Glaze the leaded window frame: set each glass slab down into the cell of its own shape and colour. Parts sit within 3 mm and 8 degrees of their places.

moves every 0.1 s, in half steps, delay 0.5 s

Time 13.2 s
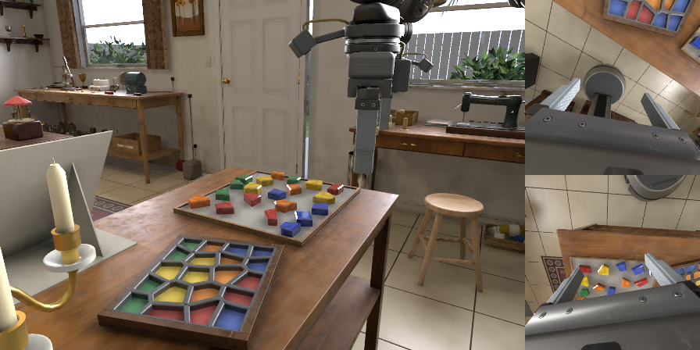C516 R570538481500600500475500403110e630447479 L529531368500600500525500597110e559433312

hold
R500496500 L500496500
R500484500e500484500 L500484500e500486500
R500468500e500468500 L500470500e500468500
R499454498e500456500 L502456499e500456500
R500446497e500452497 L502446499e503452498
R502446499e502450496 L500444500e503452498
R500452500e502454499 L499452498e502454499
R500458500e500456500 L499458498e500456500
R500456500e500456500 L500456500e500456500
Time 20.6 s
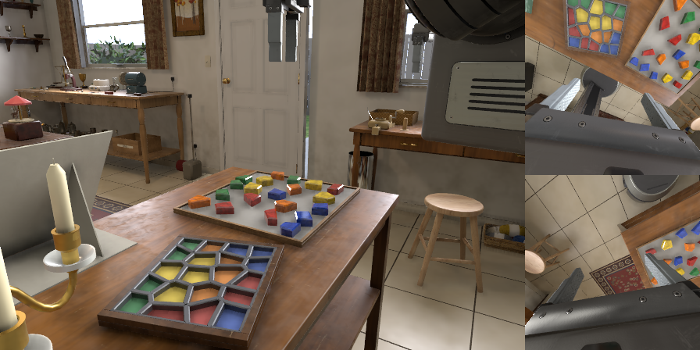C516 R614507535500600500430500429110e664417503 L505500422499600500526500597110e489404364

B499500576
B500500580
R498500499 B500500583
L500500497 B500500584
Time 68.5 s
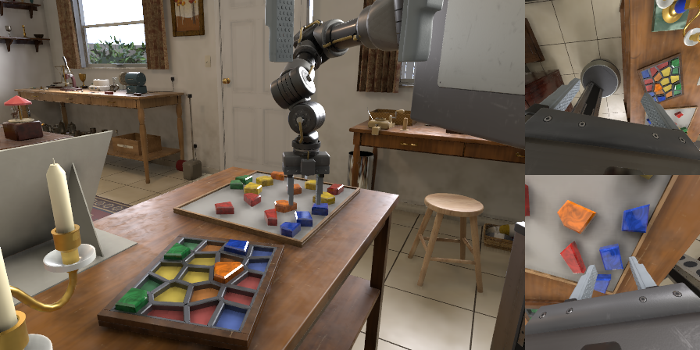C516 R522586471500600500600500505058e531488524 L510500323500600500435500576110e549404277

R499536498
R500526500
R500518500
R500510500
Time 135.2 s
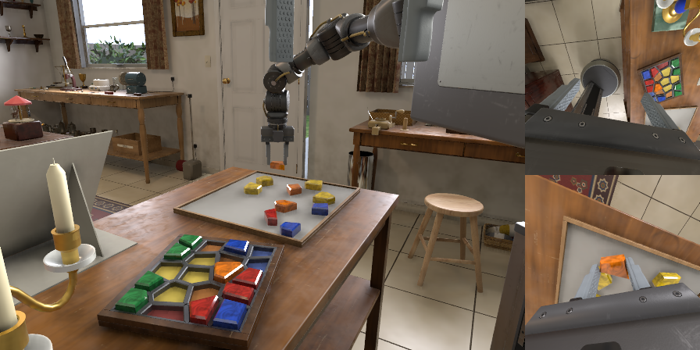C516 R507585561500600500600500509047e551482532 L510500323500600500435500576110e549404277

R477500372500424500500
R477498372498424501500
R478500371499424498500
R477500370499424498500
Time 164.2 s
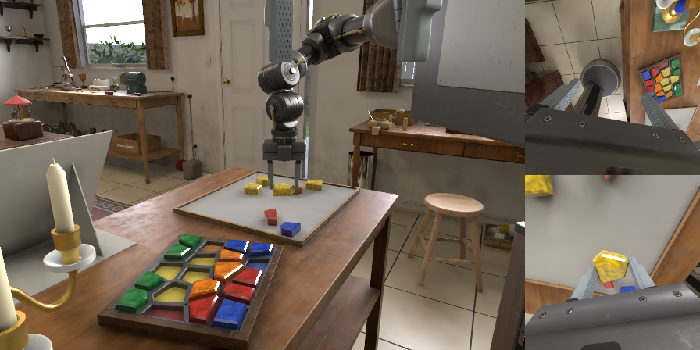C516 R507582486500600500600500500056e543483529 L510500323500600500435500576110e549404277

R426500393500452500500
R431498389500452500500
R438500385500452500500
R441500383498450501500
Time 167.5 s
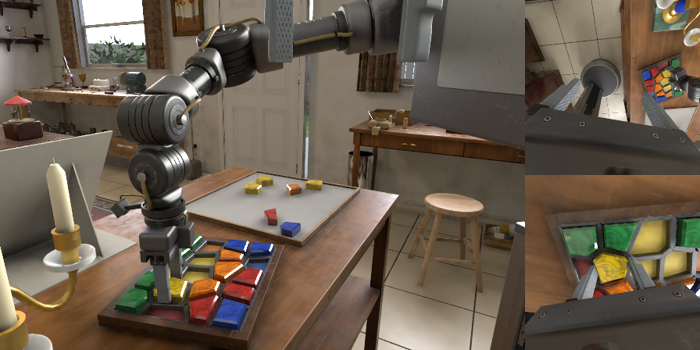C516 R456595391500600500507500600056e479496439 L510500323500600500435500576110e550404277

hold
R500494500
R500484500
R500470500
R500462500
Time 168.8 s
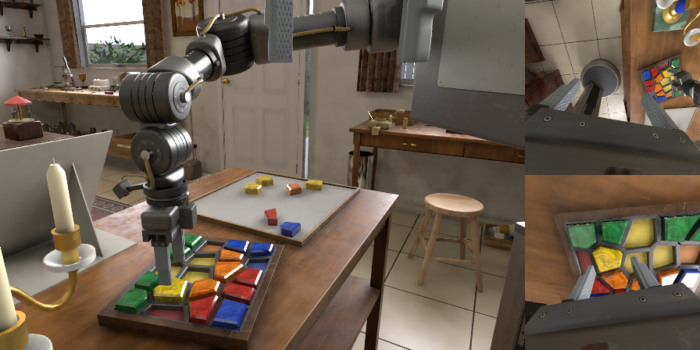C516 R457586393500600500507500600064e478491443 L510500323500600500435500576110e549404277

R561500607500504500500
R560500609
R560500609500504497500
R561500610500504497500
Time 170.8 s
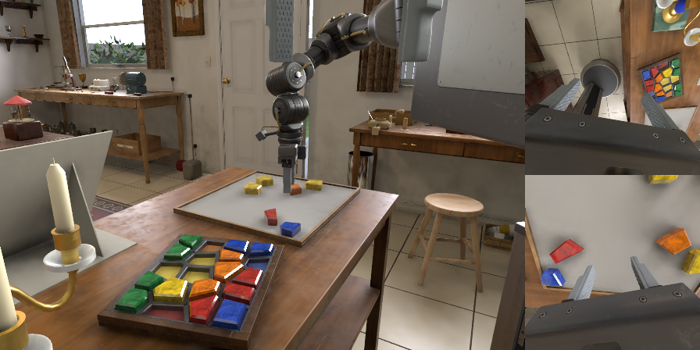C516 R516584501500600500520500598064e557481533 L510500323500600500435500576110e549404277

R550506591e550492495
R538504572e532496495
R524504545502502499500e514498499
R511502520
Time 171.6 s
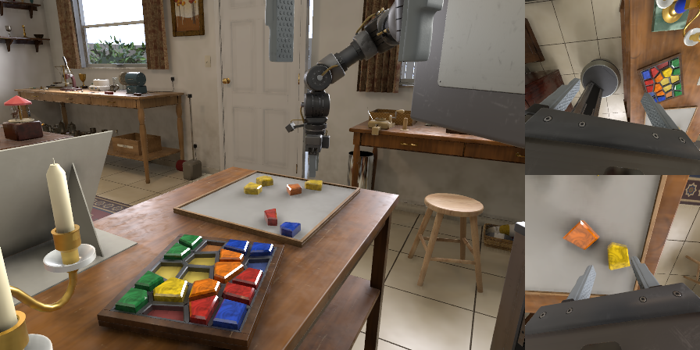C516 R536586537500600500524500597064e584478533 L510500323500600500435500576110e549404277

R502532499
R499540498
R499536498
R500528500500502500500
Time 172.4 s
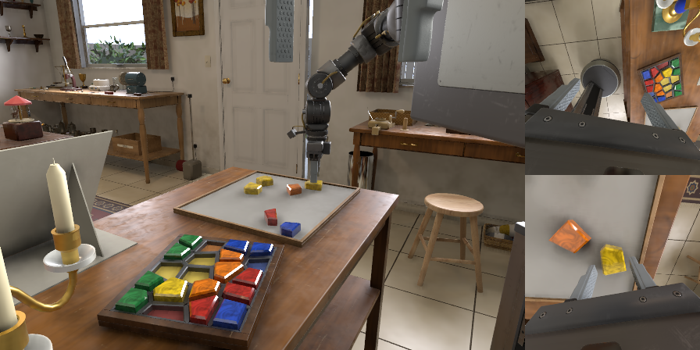C516 R537592539500600500524500597058e582479534 L510500323500600500435500576110e549404277

hold
hold
R500500500500500500460
R502500499500500500460
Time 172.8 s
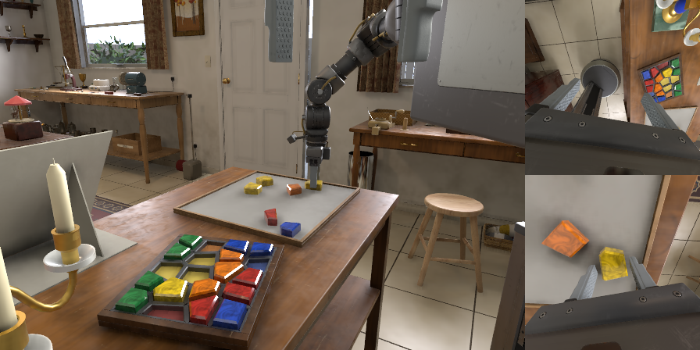C516 R537596539500600500525500597058e579480534 L510500323500600500435500576110e549404277

R502500499500500500460
R500500500500500500460
R500500500500500500490
R500500500500500500490
R500494500500500500490
R500482500
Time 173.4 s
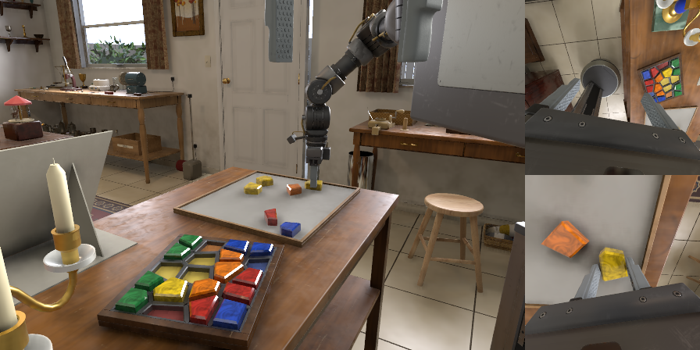C516 R537596539500600500525500597045e579481534 L510500323500600500435500576110e549404277

R500468500e526494497
R502456499
R495454491501498502500
R487460477
R472468456500496500500
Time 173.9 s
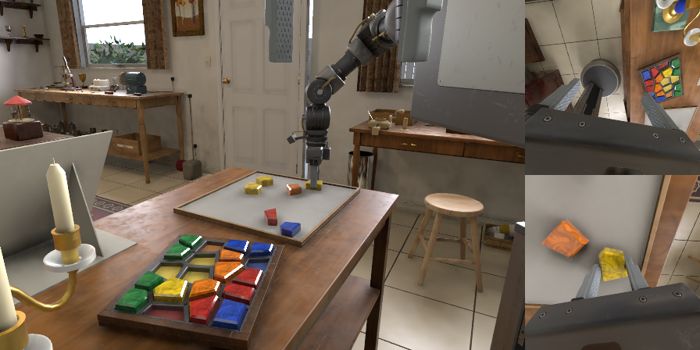C516 R537595539500600500525500597044e580480534 L510500323500600500435500576110e549404277

R459474433499494498500
R447480412499492498500
R437488397500492500500e433512503
R432494388500492500500e413520501
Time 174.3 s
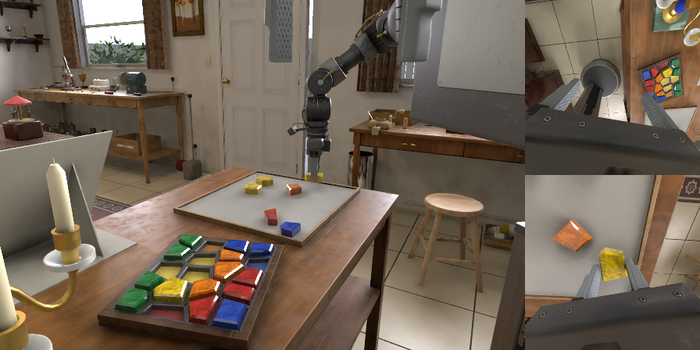C516 R537588538499600500525500597044e584478533 L510500323500600500435500576110e549404277

R433498385500492500500
R431498386500492500500
R433500385500492500500
R432500388499492498500
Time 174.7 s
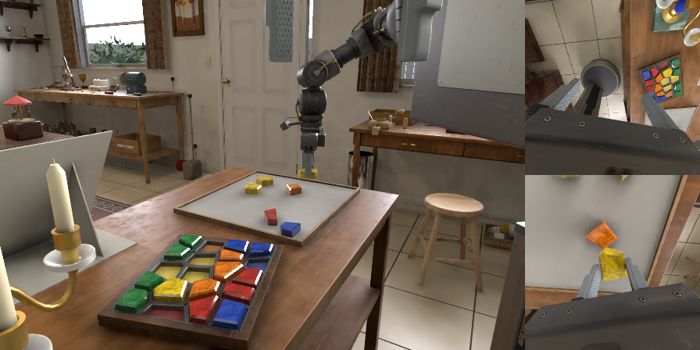C516 R530582526500600500521500598044e579478534 L510500323500600500435500576110e549404277

R433498385500492500500
R433498385500492500500
R433500385498492501500
R431500386497492500500e374506424
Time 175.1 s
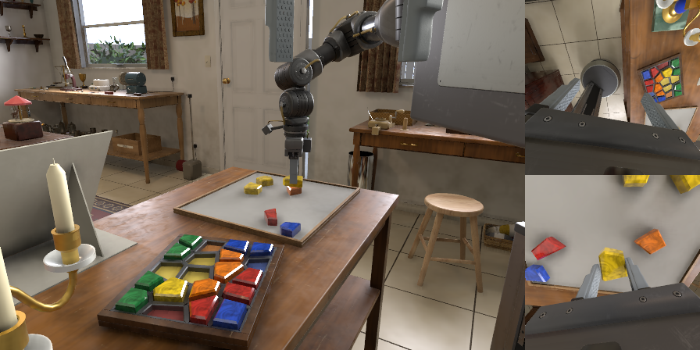C516 R516582503499600501516499599044e559481533 L510500323500600500435500576110e549404277

R431500386500492500500e380508415
R432500388500492500500e388504406
R435504385500492500500e399508401
R432504388498492501500
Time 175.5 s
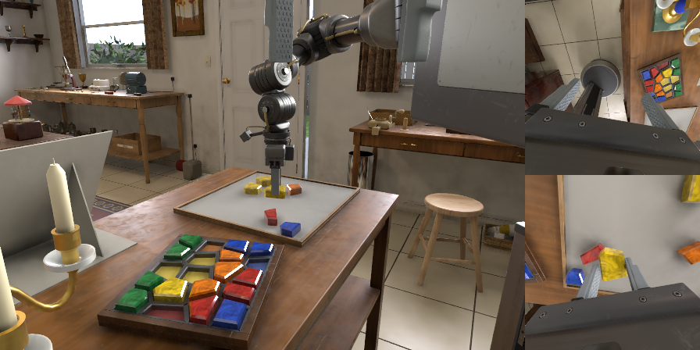C516 R502582480500600501510499599044e532484525 L510500323500600500435500576110e549404277

R432504388498492501500
R435510391500492500500
R436512392501494502500
R445516403501494502500
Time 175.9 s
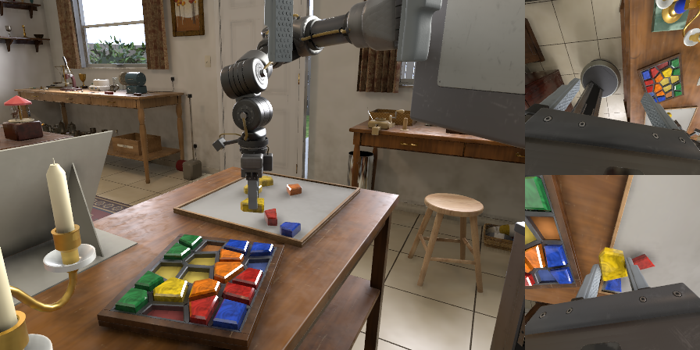C516 R487582454500600500504500600044e502487503 L510500323500600500435500576110e549404277

R457514424498494501500
R471512451
R486504480498498501500
hold
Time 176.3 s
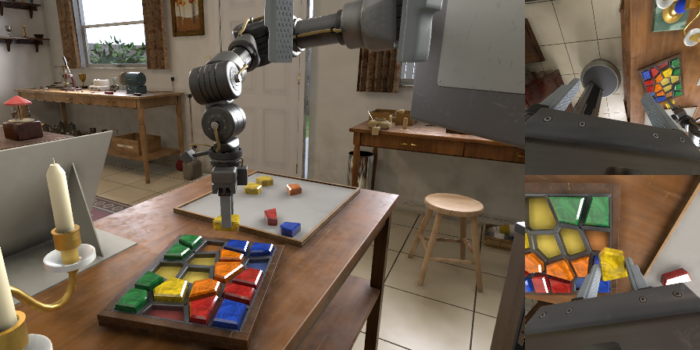C516 R473584432500600500498500600044e487489481 L510500323500600500435500576110e549404277

hold
hold
hold
hold
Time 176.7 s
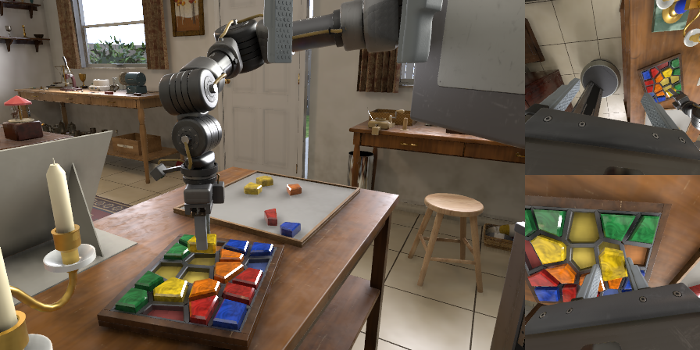C516 R465587418500600500495500600044e483491470 L510500323500600500435500576110e549404277

R500514500
R500528500502502499500
R501530502
R500522500
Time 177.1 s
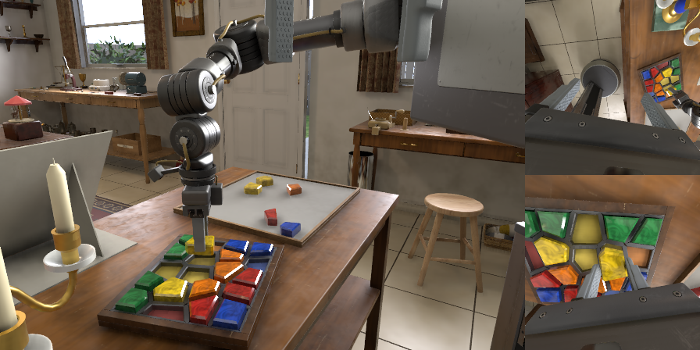C516 R465587418500600500495500600044e483492470 L510500323500600500435500576110e549404277

R502518499
R502514499
R500510500
R500508500
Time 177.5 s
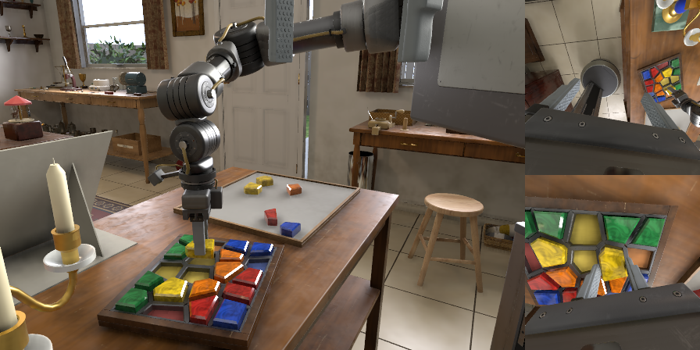C516 R465591418500600500495500600044e483494468 L510500323500600500435500576110e549404277

hold
hold
R500504500500500500515
hold
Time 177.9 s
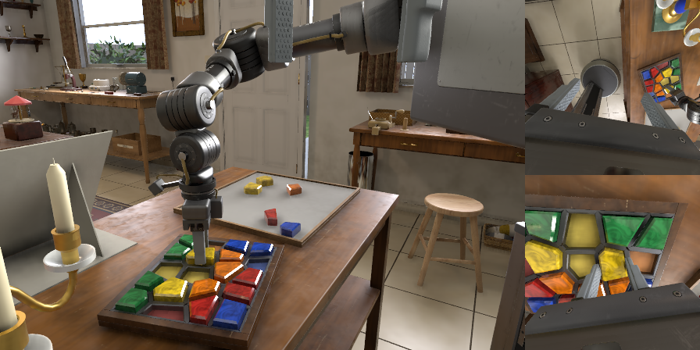C516 R465594418500600501495499600044e483496468 L510500323500600500435500576110e549404277

hold
R500502500
hold
hold
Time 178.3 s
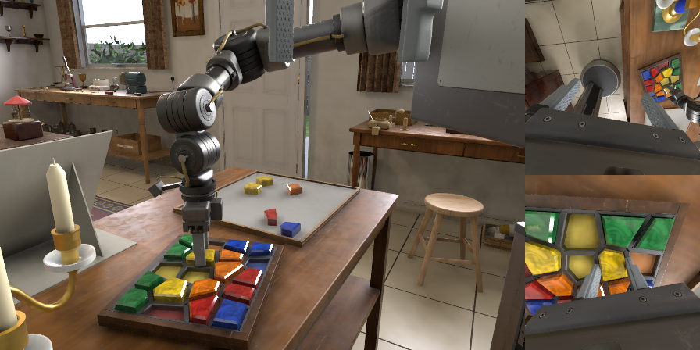C516 R465595418500600500495500600044e483497468 L510500323500600500435500576110e549404277

R500494500
R500486500
R500472500498500501500
R500462500e499472511
R505460509500498500500e500466516
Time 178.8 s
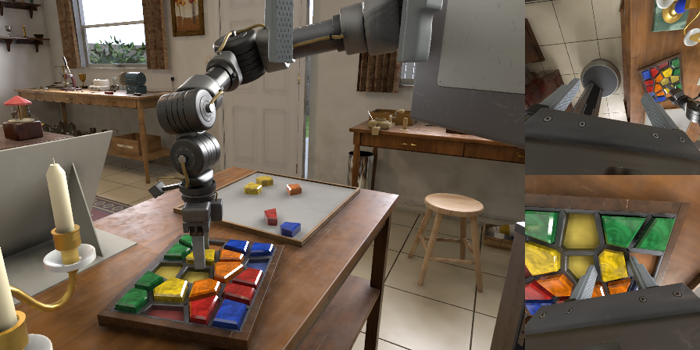C516 R465595418500600500495500600059e483497468 L510500323500600500435500576110e549404277

R512470521500496500500
R522480544500492500500
R531486567500488500500
R542490590500486500500
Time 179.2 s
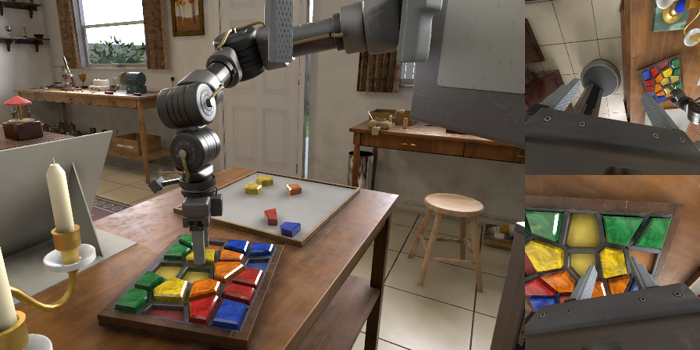C516 R465591418500600500495500600059e483495468 L510500323500600500435500576110e549404277

R551492605500486500500
R554496611500488500500
R555498612502488499500
R556500614502486499500
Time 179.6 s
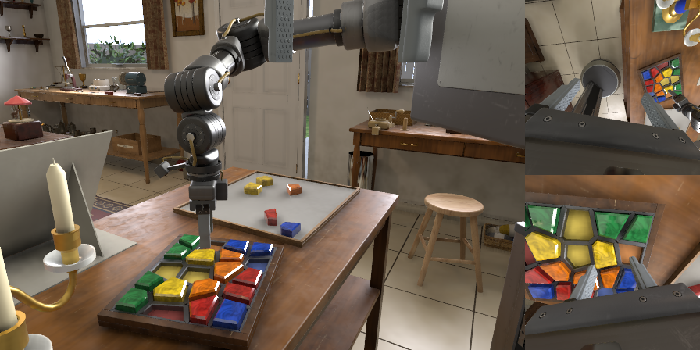C516 R468586424499600500492500600059e484490474 L510500323500600500435500576110e549404277

R556500614499486498500
R557500616500486500500
R556500614500486500500e600484579
R555500612500486500500
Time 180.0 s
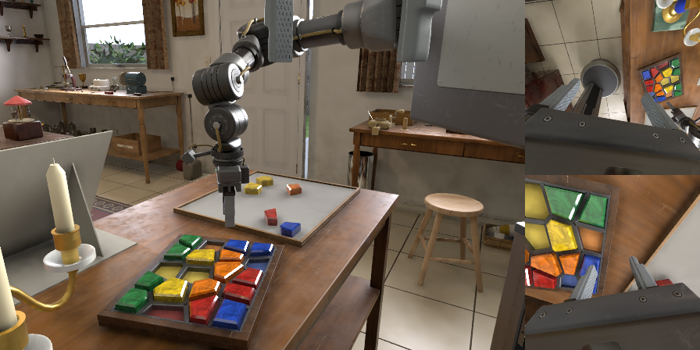C516 R478584445499600500482500598059e495488493 L510500323500600500435500576110e549404277

R553500614500486500500
R555502612502486499500
R556502614502486499500
R556502614500486500500
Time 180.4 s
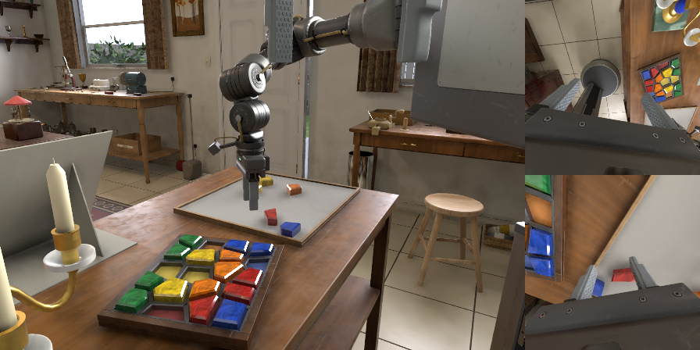C516 R491584471499600500471500596059e518486517 L510500323500600500435500576110e549404277

R555502615500486500500
R555504612500486500500
R554506608500486500500
R546506594502488499500e569496506
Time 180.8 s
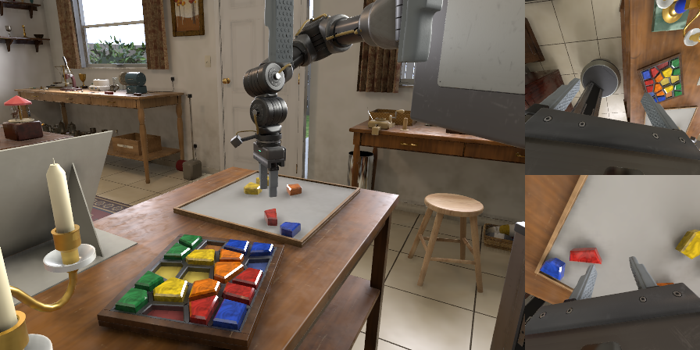C516 R500585491500600500463500593059e535484526 L510500323500600500435500576110e549404277

R535504575503490500500e549498504
R522504546501492502500
R510502522
hold
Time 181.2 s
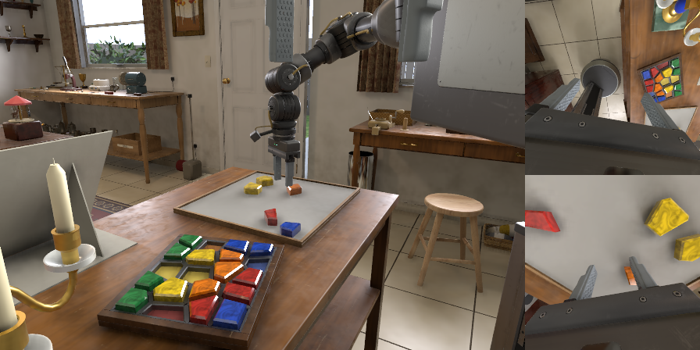C516 R513586517500600499453501588059e560481533 L510500323500600500435500576110e549404277

R499498498
hold
R500502500
R500516500500500497500
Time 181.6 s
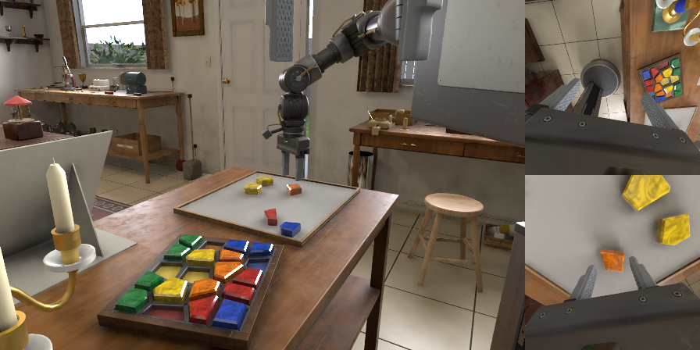C516 R518586528499600500448500586059e567481534 L510500323500600500435500576110e549404277

R499530498500498497500
R500536497
R500534500
R502528499
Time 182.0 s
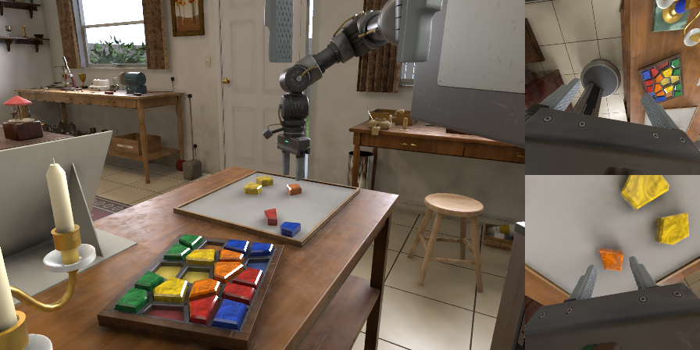C516 R518586528499600500448500586059e567481534 L510500323500600500435500576110e549404277

R502520499
hold
R500502500
R500500500
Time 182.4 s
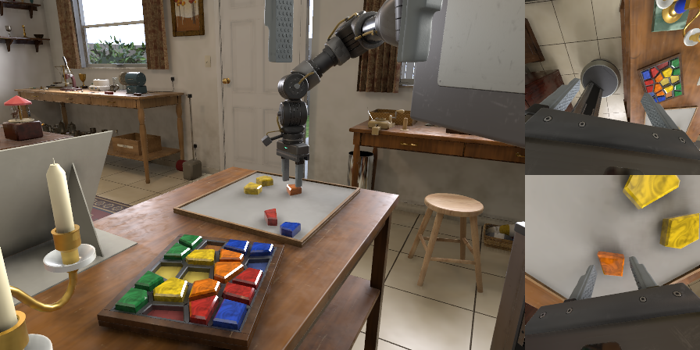C516 R518593528501600500448500585059e562481534 L510500323500600500435500576110e549404277

hold
hold
hold
R500500500500500500460
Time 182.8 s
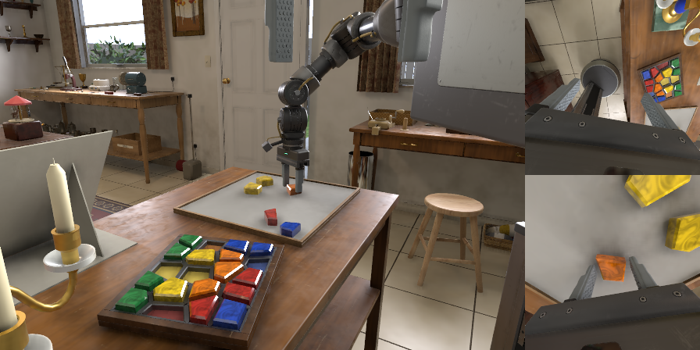C516 R518596528501600500448500585059e560482533 L510500323500600500435500576110e549404277

R500500500500500500460
R500500500500500500460
R500498500500500500460
R500498500500500500490
R500500500500500500490
R500498500500500500490
R500488500501500502500
R499474498
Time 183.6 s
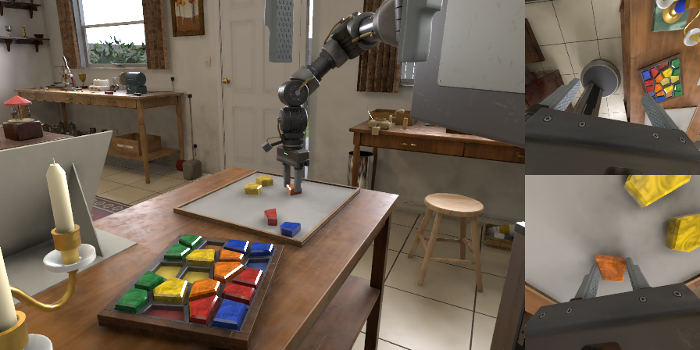C516 R518596528501600500448500585046e560482533 L510500323500600500435500576110e549404277

R502462499
R500454497
R493456485500504500500
R482466468500508500500
R469474446500512500500
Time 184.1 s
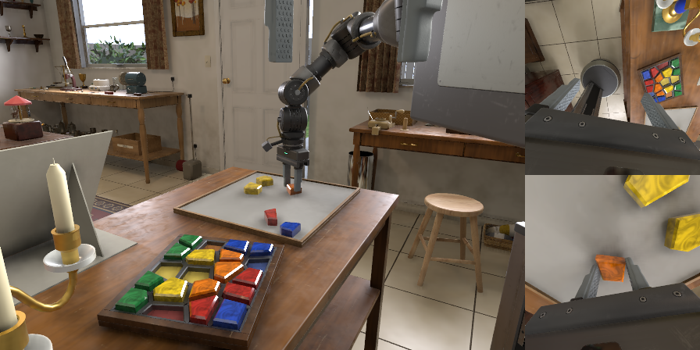C516 R518594528500600500448500585046e562481534 L510500323500600500435500576110e549404277

R457478424500514500500
R446482405500514500500
R442490393499514498500
R439496390499514498500
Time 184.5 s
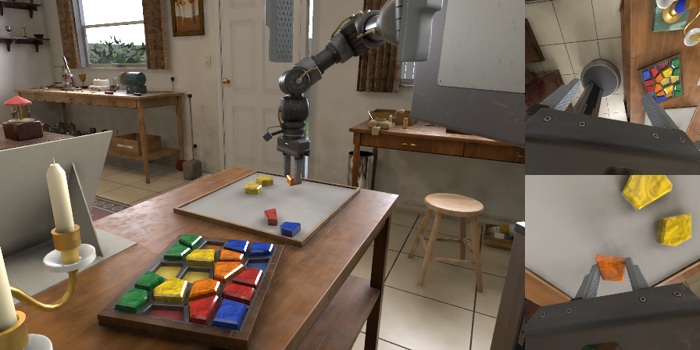C516 R517586526499600500449499586046e566480534 L510500323500600500435500576110e549404277

R441498389500516500500
R439500387498516501500
R441500389500516500500e383504451
R439500387500516500500e380504438
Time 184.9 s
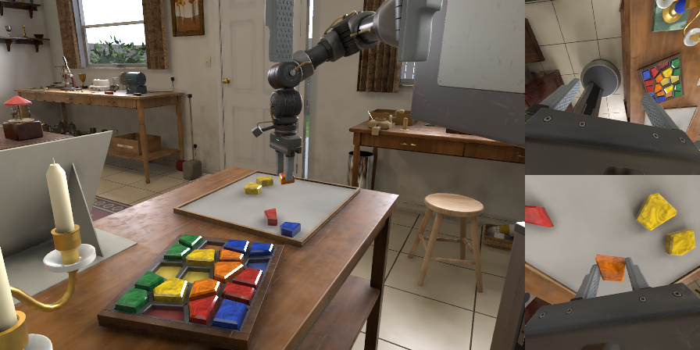C516 R510582513499600501457499590046e558481533 L510500323500600500435500576110e549404277

R438498391500516500500e388504431
R441504389499516498500
R439504390498516501500
R439506387498516501500
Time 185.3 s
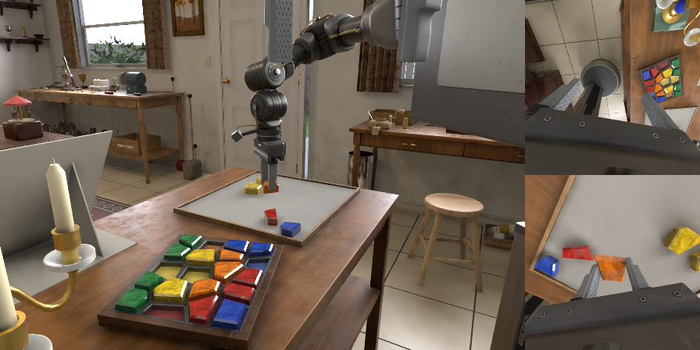C516 R497582490500600500466500594046e536484527 L510500323500600500435500576110e549404277

R439508387500516500500
R442512393500514500500
R445514398500514500500
R456514417501512502500e450510419
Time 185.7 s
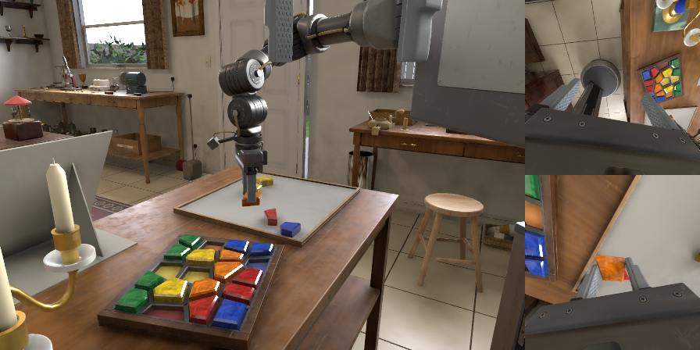C516 R485582468500600500477500597046e513485513 L510500323500600500435500576110e549404277

R468512441500510503500e465506438
R482508468498506501500
hold
hold
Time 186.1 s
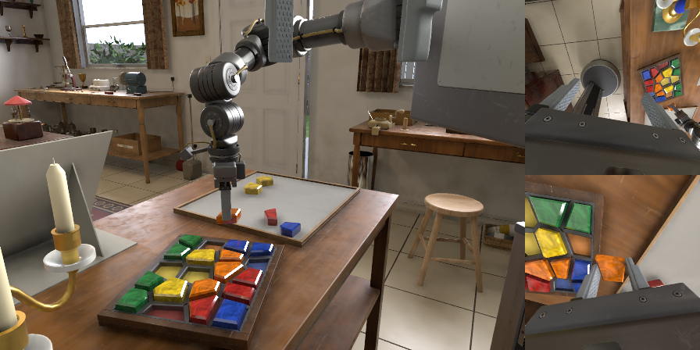C516 R473584445500600500488500599046e495488494 L510500323500600500435500576110e549404277

hold
hold
hold
hold
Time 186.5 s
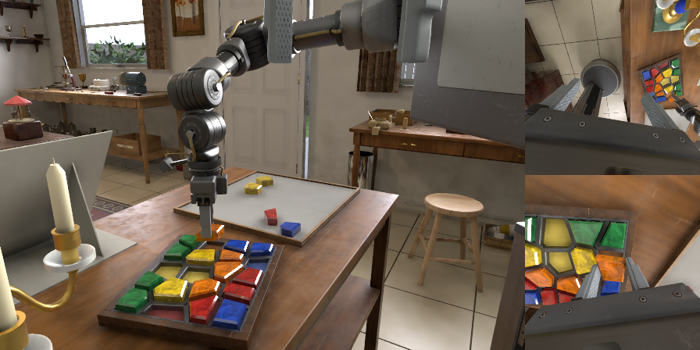C516 R466587432500600500495500600046e488490481 L510500323500600500435500576110e549404277

R501498502
hold
hold
hold
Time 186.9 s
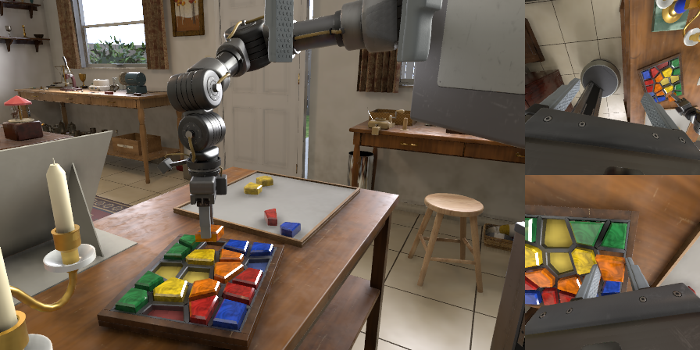C516 R466587432500600500495500600046e488490482 L510500323500600500435500576110e549404277

R502514499500502500500
R502528499501504502500
R502530499
R499522498
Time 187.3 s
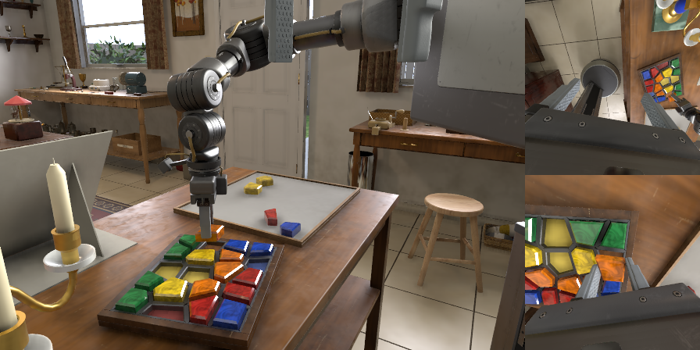C516 R466587432500600500495500600046e488490482 L510500323500600500435500576110e549404277

R499518498
R500516500
R500510500
R500508500
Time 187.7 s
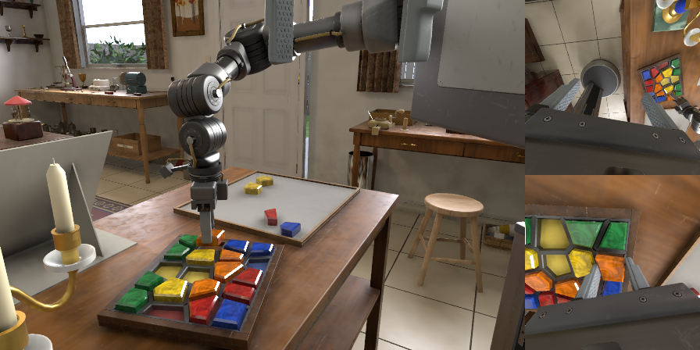C516 R466591432500600500497500600046e488492481 L510500323500600500435500576110e549404277

hold
hold
hold
R501502502500500500510
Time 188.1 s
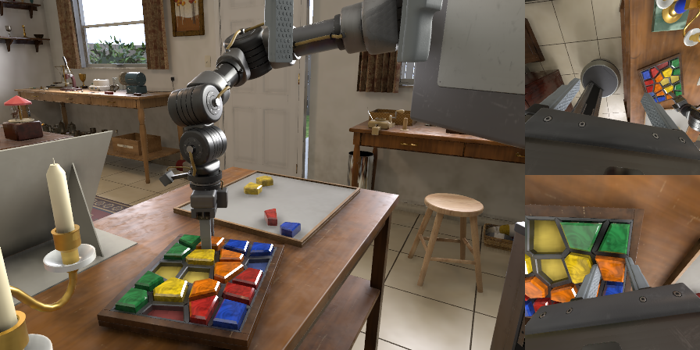C516 R466595432499600500497500600046e488495480 L510500323500600500435500576110e549404277

R501502502500500500503
R501498502
R500486497499500498500
R500472497
R500460500
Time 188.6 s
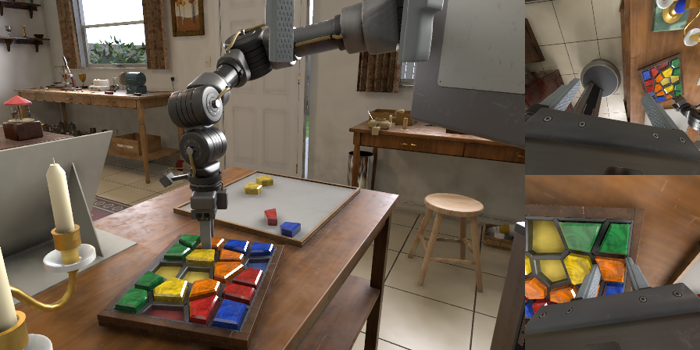C516 R466595432499600500497500600046e488495480 L510500323500600500435500576110e549404277

R508462504500494500500
R520472509500482500500
R539482520500468500500
R558486530500456500500
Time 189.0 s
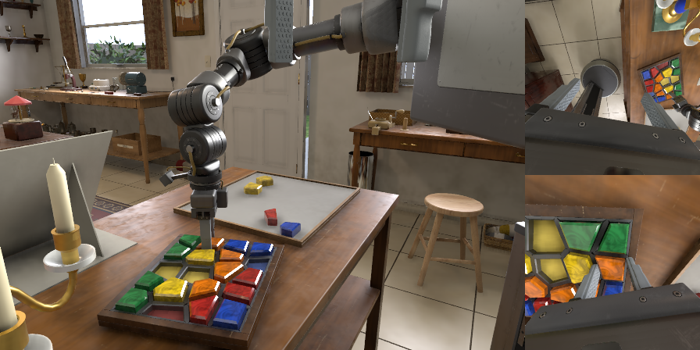C516 R466593432500600500497500600049e488495480 L510500323500600500435500576110e549404277

R577490538502448499500
R591494545502444499500
R597498550500444500500e541494557
R601500552500446500500
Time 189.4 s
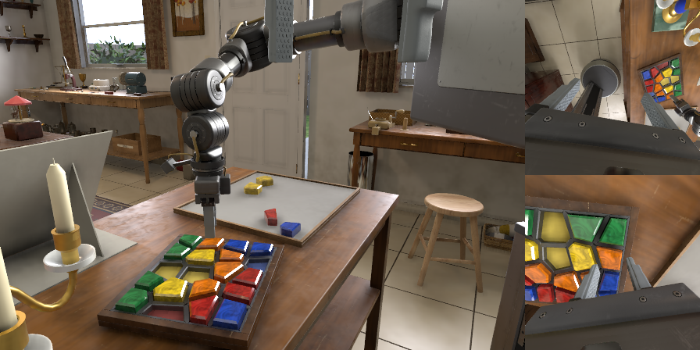C516 R468587433500600500489500599049e489491483 L510500323500600500435500576110e549404277

R599502549499446498500
R595506547499446498500
R582506541500450500500
R565506532500458500500
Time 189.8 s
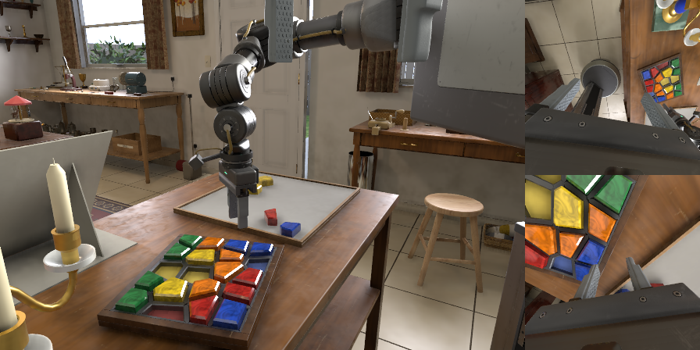C516 R484585441500600501454499589049e494489492 L510500323500600500435500576110e549404277

R543504522502470499500
R520502509
hold
hold
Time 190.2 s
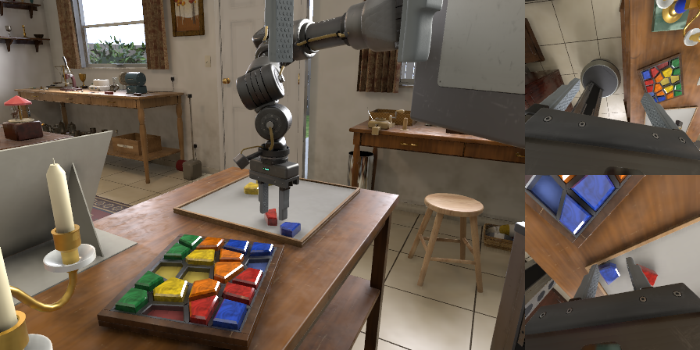C516 R506586452499600500422500562049e507490507 L510500323500600500435500576110e549404277

hold
R501518502500498500504
R503534503497498500500
R503540503
